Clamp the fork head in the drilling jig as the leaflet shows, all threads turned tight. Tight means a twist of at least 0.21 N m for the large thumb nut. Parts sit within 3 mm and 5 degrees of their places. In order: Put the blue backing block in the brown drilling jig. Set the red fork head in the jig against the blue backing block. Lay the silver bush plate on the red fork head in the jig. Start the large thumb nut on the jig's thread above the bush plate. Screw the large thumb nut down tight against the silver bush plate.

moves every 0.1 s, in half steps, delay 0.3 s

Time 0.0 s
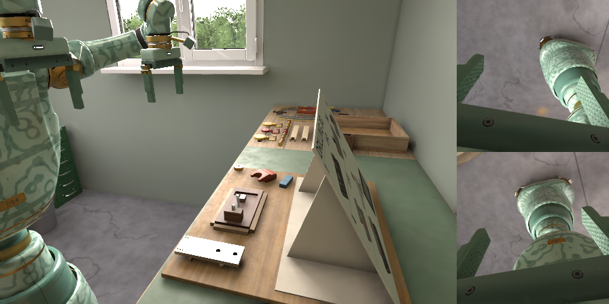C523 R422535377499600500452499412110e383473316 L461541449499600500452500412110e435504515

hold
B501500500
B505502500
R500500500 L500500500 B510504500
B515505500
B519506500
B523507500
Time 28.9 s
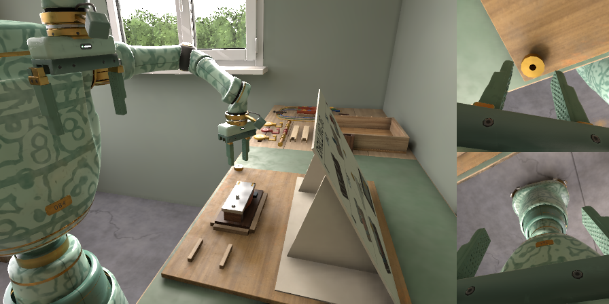C523 R448535363499600500452499412110e408473303 L511596453500600500419500442046e469519509

L504522498500498500500
L502522498
L500516500
L498508500
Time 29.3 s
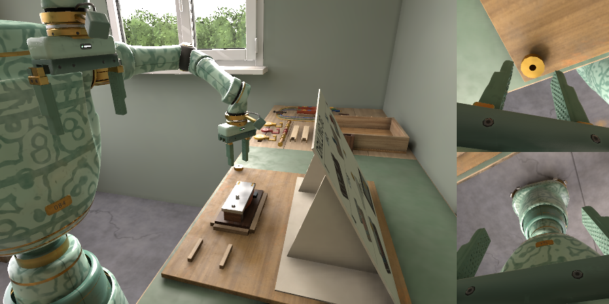C523 R448535363499600500452499412110e408473303 L511597453500600500419500442046e469519509

hold
hold
hold
L500498500500500500493
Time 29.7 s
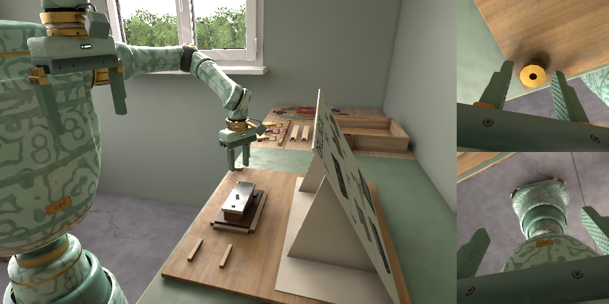C523 R448535363499600500452499412110e408473303 L511601453500600500419500441046e470520508

hold
L498500500500500500493
L498500500
L500500500500500500493
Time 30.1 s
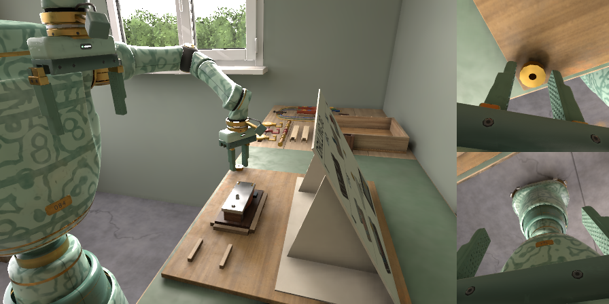C523 R448535363499600500452499412110e408473303 L511601453500600500419500441039e470520508

L500498500
L500498500500500500493
hold
L498488490
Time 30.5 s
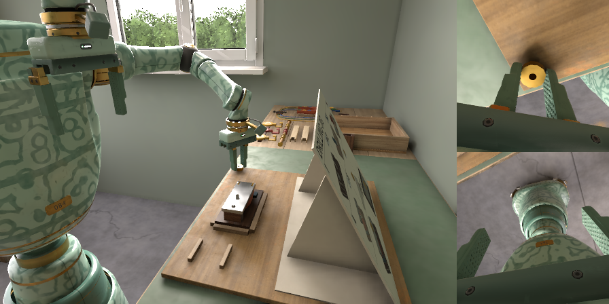C523 R448535363499600500452499412110e408473303 L511601453500600500419500441027e470520508

L497472470500500500504
L496460446500492500500e525482477
L497456426500476500500
L496456412500464500500
